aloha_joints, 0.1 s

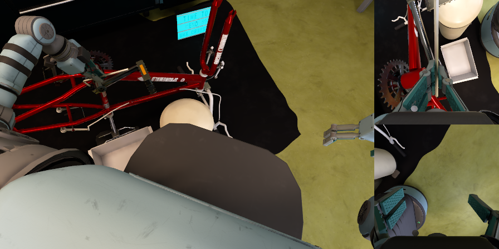R joints 31 24 83 22 -114 -3, 429 -354 629, 0 0 -100, 0 -100 0, 120. L joints 11 56 83 65 -84 -69, 388 468 634, 23 -15 -96, -88 -46 -14, 4. Torso joints 133. Camera 78 22 1192, 40 15 -90, 35 -94 0
[0.190, 0.971, 1.442, 1.132, -1.467, -1.212, 0.03, 0.538, 0.416, 1.441, 0.390, -1.991, -0.057, 1.00, 0.133]

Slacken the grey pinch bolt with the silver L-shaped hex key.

[0.076, 1.043, 1.506, 1.231, -1.382, -1.484, 0.00, 0.538, 0.416, 1.443, 0.389, -1.991, -0.057, 1.00, 0.133]
